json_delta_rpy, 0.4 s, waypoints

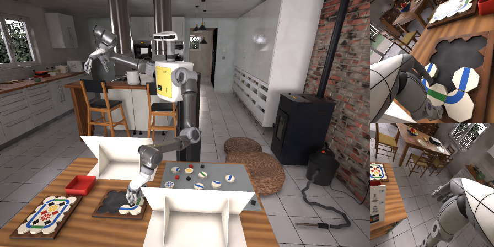R 550 -119 1444, 0 0 -100, 100 0 0, 104, tips 9 -10 133, 25 112 135, 7 113 135, -11 113 131. L 610 526 891, -5 0 -100, -99 -15 5, 36, tips 13 -14 134, 16 -87 135, 7 -47 79, -11 -44 71. Base. Camera 893 1291 1609, -56 -74 -37, -80 60 1

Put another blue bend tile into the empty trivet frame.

{"right": {"position": {"x": -0.1, "y": -0.1, "z": 0.1}}, "left": {"position": {"x": -44.5, "y": 14.0, "z": 24.6}, "rotation": {"roll": 0.3, "pitch": -0.4, "yaw": 2.8}, "thumb": {"thumb_x": -0.1, "thumb_y": -0.1, "thumb_z": 0.0}, "index": {"index_x": 0.0, "index_y": -0.1, "index_z": 0.0}, "middle": {"middle_x": 0.0, "middle_y": 0.8, "middle_z": 0.9}, "ring": {"ring_x": -0.1, "ring_y": 0.0, "ring_z": 0.3}}}
